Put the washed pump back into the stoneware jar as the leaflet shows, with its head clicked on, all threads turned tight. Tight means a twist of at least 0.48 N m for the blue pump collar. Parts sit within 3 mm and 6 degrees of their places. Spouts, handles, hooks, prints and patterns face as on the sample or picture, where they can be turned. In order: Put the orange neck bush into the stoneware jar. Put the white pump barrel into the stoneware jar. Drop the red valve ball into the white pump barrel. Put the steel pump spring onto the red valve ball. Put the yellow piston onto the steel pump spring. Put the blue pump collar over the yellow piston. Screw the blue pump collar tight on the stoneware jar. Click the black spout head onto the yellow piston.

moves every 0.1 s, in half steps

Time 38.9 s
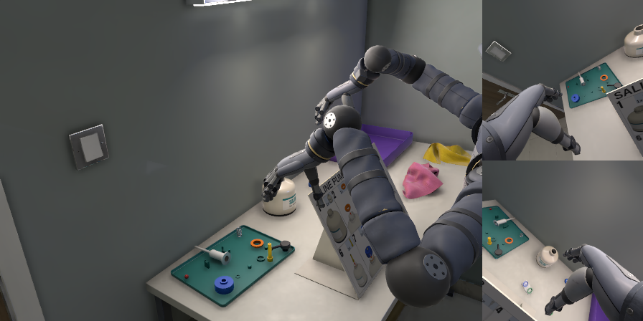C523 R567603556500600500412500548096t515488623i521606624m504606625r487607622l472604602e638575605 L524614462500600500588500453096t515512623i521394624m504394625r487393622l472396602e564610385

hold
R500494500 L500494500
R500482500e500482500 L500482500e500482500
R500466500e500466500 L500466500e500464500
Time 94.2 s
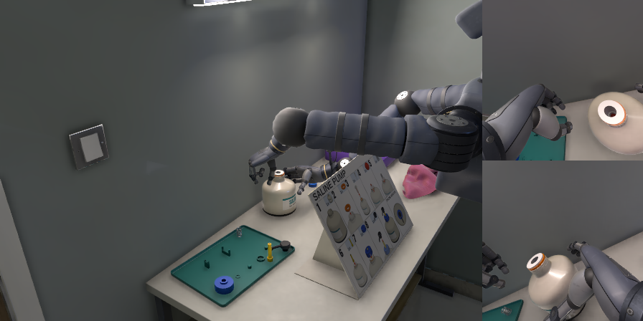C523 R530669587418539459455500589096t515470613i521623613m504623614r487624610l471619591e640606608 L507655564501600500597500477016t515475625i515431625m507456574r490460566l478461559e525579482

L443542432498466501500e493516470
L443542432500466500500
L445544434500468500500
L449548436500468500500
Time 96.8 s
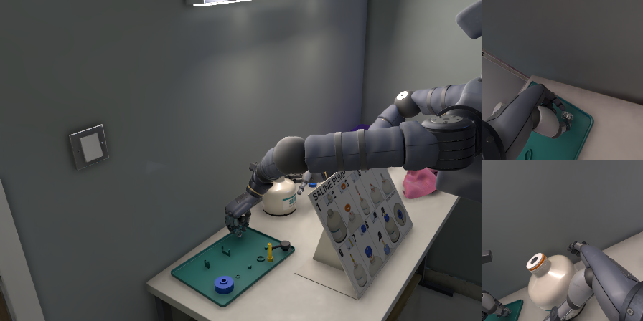C523 R530669587418539459455500589096t515470613i521623613m504623614r487624610l471619591e640606608 L487683540500600500596500529010t515470625i515434626m507456574r490460566l478461559e525595478

Lt500495500
Lt500495500i501506500
Lt500497499i500504499
Lt501493497i501508497m500500499r500500499l500500499
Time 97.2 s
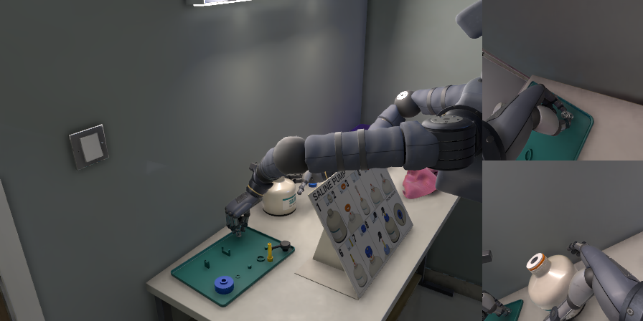C523 R530669587418539459455500589096t515470613i521623613m504623614r487624610l471619591e640606608 L487683540500600500596500529005t515467625i516439626m507456574r490460566l478461559e525595478

Lt501489496i502512496m500500497r500500497l501500497
Lt501488496i502512496
Lt501487496m500500497r500500497
Lm500500497r500500497l501499498
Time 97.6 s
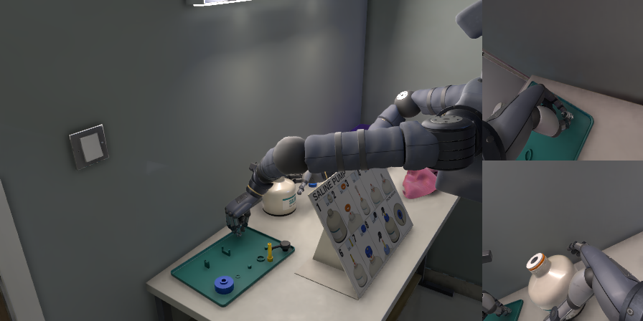C523 R530669587418539459455500589096t515470613i521623613m504623614r487624610l471619591e640606608 L487683540500600500596500529004t515467624i516440626m507456571r491460563l479461556e525595478

Lm500500497l500500498
Lm500500497r499500497l500500498
Lt502488497m500500497r499500497l500500498
L500498500
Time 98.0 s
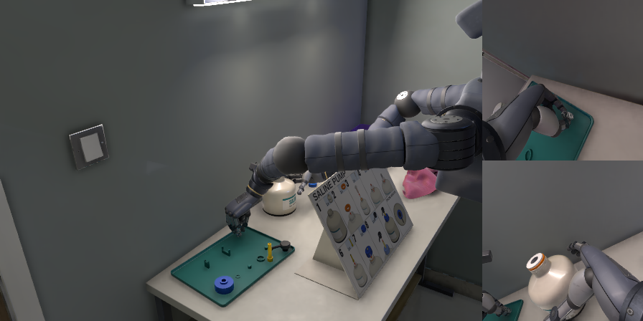C523 R530669587418539459455500589096t515470613i521623613m504623614r487624610l471619591e640606608 L487683540500600500596500529004t515466624i516440626m507456567r490460559l479460553e525595478

L500490500m500500497r500499498l500499498
L500480500500502500500t501490497i502510497m500500497r500499498
L501464502497510500500t500494498i501507498l500499499
L502450503496518501500t500495498i500505498m499500500r500498500e493464485
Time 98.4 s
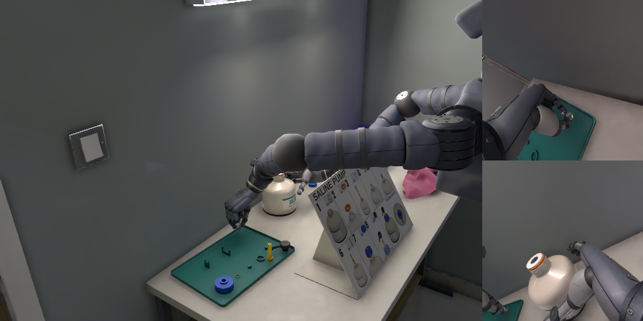C523 R530669587418539459455500589096t515470613i521623613m504623614r487624610l471619591e640606608 L487677540500600499597500524004t515467624i516440626m507456564r490459557l478459552e524592477

L512444516494524502500m500500501r500499501l500500501e496460491
L526444531491530502500m500500502r500499502e499464506
L540442550491532502500t501494499i501506499l501500502
L553442563491530502500
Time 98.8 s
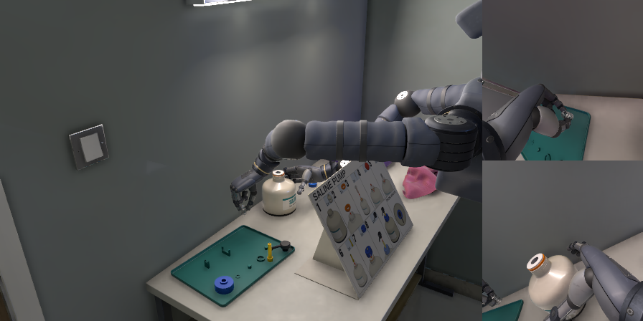C523 R530669587418539459455500589096t515470613i521623613m504623614r487624610l471619591e640606608 L493665548498600493600502502004t515467624i515439626m507456566r490458559l479459553e524584477

L559446568491530502500
L558448569491532502500e513470543
L559448571491532502500e516468548
L559450571491532502500e519470548
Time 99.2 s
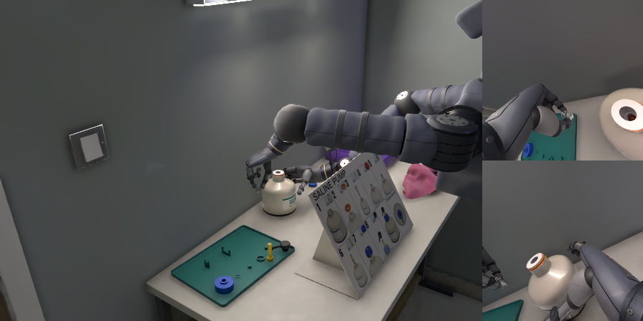C523 R530670587418539459455500589096t515470613i521623613m504623614r487624610l471619591e640606608 L506653563494599487597503478004t515467625i516439626m507456566r490458559l479459554e527578487

L561450570493534500500e520474545
L558450569493534500500e522472546
L557454568491530502500
L556462563493528500500
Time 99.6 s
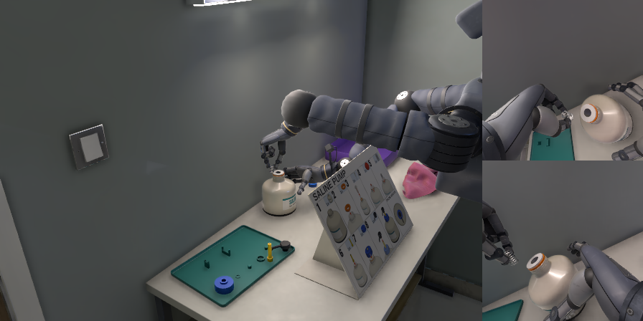C523 R530669587418539459455500589096t515470613i521623613m504623614r487624610l471619591e640606608 L519643578489598483589502455004t515467625i516439626m507456566r490458559l479459554e532572497

L544482552493530500500
L529500535494530502500
L516512518496520501500
L506514505498512501500
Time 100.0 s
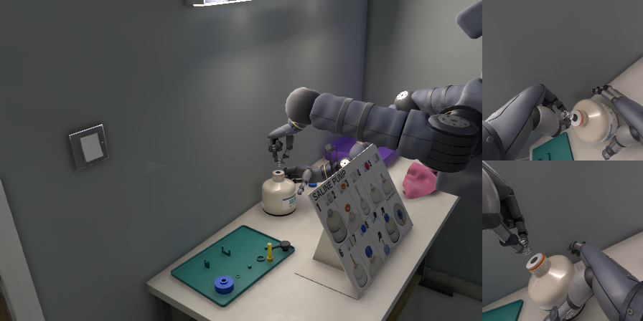C523 R530669587418539459455500589096t515470613i521623613m504623614r487624610l471619591e640606608 L524643585485597481579500439004t515467625i516439626m507456566r490458559l479459554e535572503

L500508500500506500500
hold
L500500500500500500500
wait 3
L502500499
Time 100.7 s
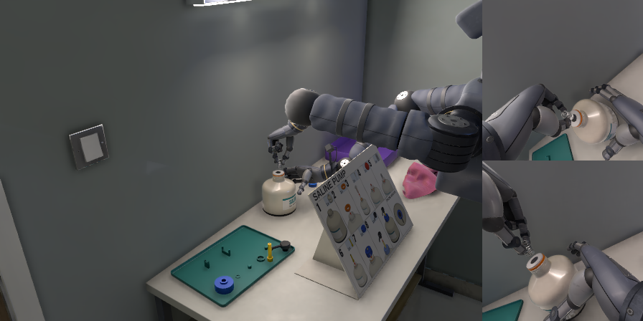C523 R530669587418539459455500589096t515470613i521623613m504623614r487624610l471619591e640606608 L524644585485597481578500438004t515467625i516439626m507456566r490458559l479459554e535573503

hold
hold
hold
L496506495
L494514492
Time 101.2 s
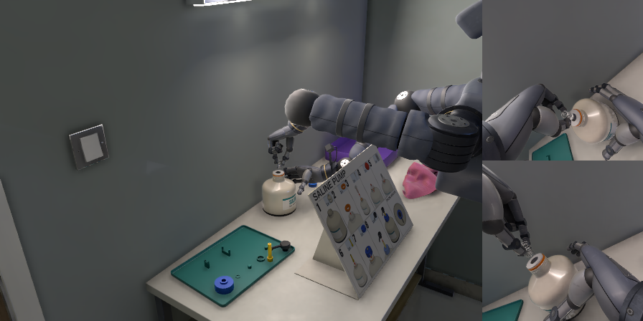C523 R530669587418539459455500589096t515470613i521623613m504623614r487624610l471619591e640606608 L524645584485597481578500438004t515467625i516439626m507456566r490458559l479459554e534573502

L496516495
L499512498e501500502
L500508500
L501508502
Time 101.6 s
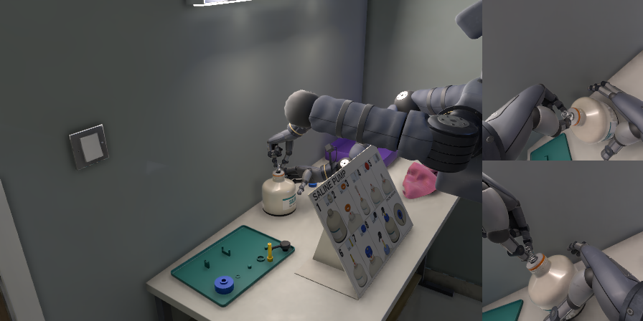C523 R530669587418539459455500589096t515470613i521623613m504623614r487624610l471619591e640607608 L524647584485597481578500438004t515467625i516439626m507456566r490458559l479459554e534574502

L503506500503500498500
L502504499508500494500
L498506497514500489500i501507497m500500501r500501500
L494510492518500484500t501493498i501508497
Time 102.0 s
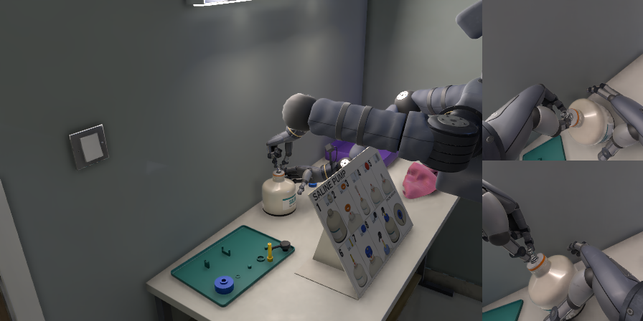C523 R530669587418539459455500589096t515470613i521623613m504623614r487624610l471619591e640606608 L524648584490599488578500438004t515467624i516440626m507456566r490458559l479459554e532575499

L494512489519500483500t501491498i501509497m500500499r500500499l500500499
L493512490519500485500t502490497i502510497m500500498r500499498l500500498
L496510495513500490500t502490497i502512497m500500497
Lt502489497i502513496m500499498r500499498l500499498
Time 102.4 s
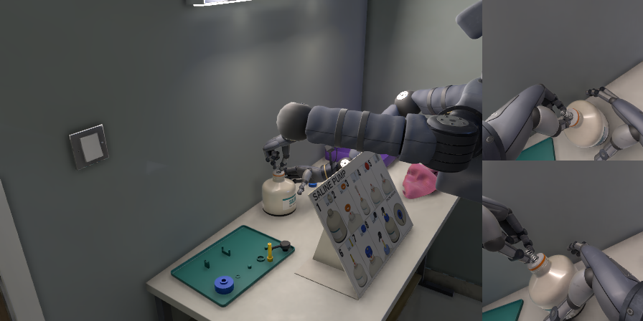C523 R530669587418539459455500589096t515470613i521623613m504623614r487624610l471619591e640607608 L523649583499600500578501438003t515465624i516439626m507456564r490458557l478459552e528578491

Lt502490497m500499498
hold
hold
hold
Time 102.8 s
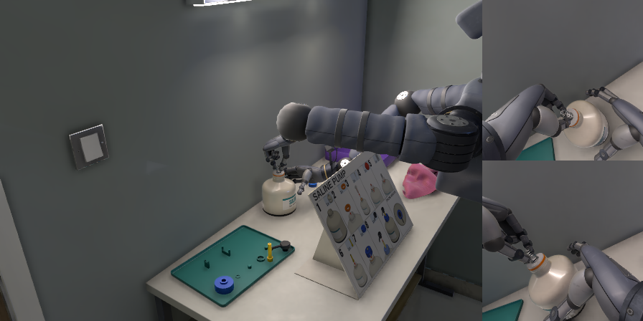C523 R530669587418539459455500589096t515470613i521623613m504623614r487624610l471619591e640607608 L523649583499600500578501438004t515465624i515439626m507455563r490457556l478458551e528578491

hold
L502502499
L500498500
hold
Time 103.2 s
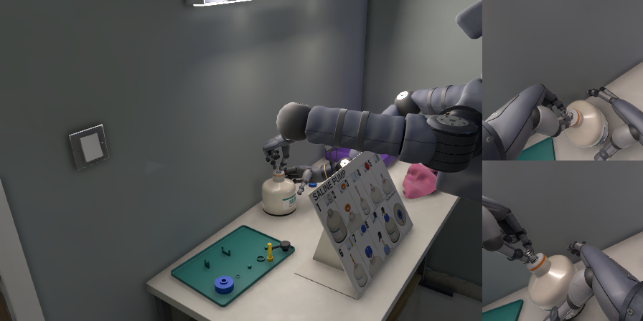C523 R530669587418539459455500589096t515470613i521623613m504623614r487624610l471619591e640607608 L523649583499600500578500438004t515466624i515439626m507455563r490457556l478458551e528578491

hold
hold
Lt501495499i501507498
Lt499500500i500501500
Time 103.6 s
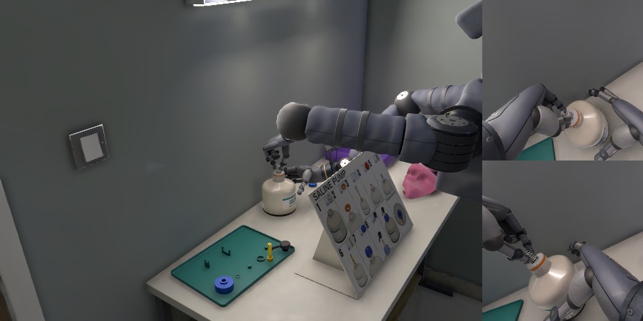C523 R530669587418539459455500589096t515470613i521623613m504623614r487624610l471619591e640606608 L523649583499600500578500438004t515466624i515439626m507455563r490457556l478458551e528578491

Lt500501500i500498500
Lt500502500i500497500
Lt501504500i500496500
Lt500506500i499495500m500500502r500501502l500501501
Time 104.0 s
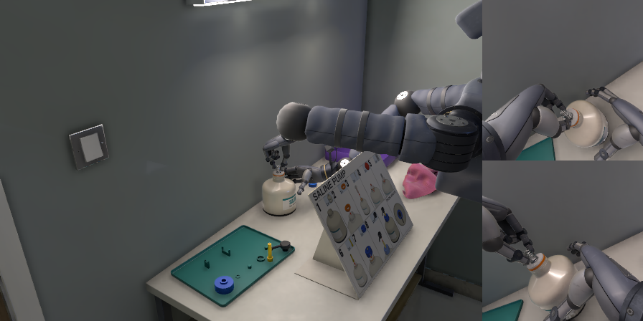C523 R530669587418539459455500589096t515470613i521623613m504623614r487624610l471619591e640606608 L523649583499600500578500438010t515469624i515435626m507455563r490457556l478458551e528578491

Lt500504500i500497500m500502506r500502504l500500503
Lm500501504l500501504
Lt500501500m499501507r500503504
Lr500502504l501502505
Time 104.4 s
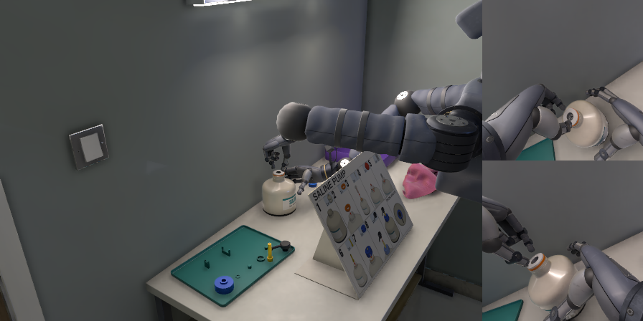C523 R530669587418539459455500589096t515470613i521623613m504623614r487624610l471619591e640606608 L523649583499600500578500438013t515473624i515433626m506457570r490460561l478459555e528578491

Lm500500505l501502503
Lm500500502r500500502l501501503
Lm500500502r500500502l500500502
Lm500500502r500499501
Lr500499501l500500501
L502494499500504500500r500499501
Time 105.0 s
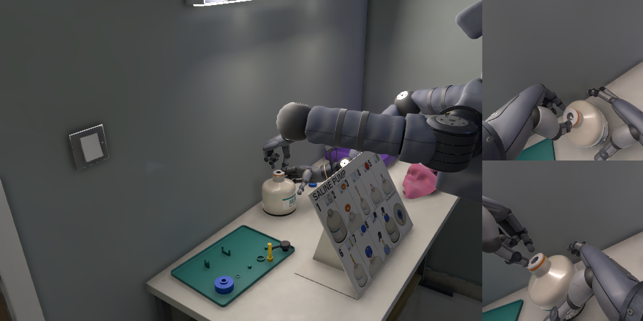C523 R530669587418539459455500589096t515470613i521623613m504623614r487624610l471619591e640606608 L523649583499600500578500438013t515473624i515433626m506457574r490460565l479461559e528578491

L500484497500510500500
L497476487500518500500e492480473
L494472469500528500500
L492476443500534500500
